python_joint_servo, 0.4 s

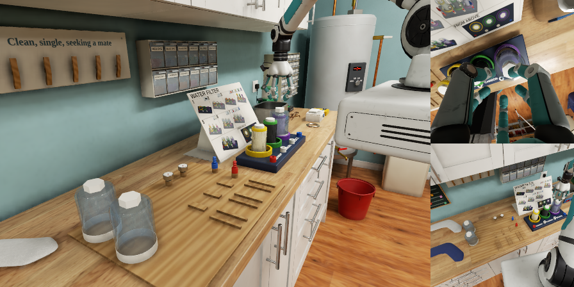R joints 34 48 74 0 58 121, 607 -364 223, 0 -1 -100, -90 -43 0, 50, tips 0 -33 145, 31 -12 146, 22 25 146, -17 29 146, -32 -9 146. Torso joints 890. Base. Camera 20 645 416, 66 -68 -33, -72 -69 -3
arm.servo_j([0.586, 0.835, 1.285, -0.004, 1.015, 2.108])
arm.gripper.move(0.050)
arm.move_thumb(0.000, -0.033, 0.145)
arm.move_index(0.031, -0.012, 0.146)
arm.move_middle(0.022, 0.025, 0.146)
arm.move_ring(-0.017, 0.029, 0.146)
arm.move_little(-0.032, -0.009, 0.146)
torso.move(0.890)
base.move(0.000, 0.000, 0.000)

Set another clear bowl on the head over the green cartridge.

arm.servo_j([0.470, 0.657, 1.554, -0.002, 0.931, 1.936])
arm.gripper.move(0.054)
arm.move_thumb(0.000, -0.035, 0.146)
arm.move_index(0.033, -0.012, 0.146)
arm.move_middle(0.021, 0.028, 0.147)
arm.move_ring(-0.020, 0.029, 0.146)
arm.move_little(-0.033, -0.011, 0.147)
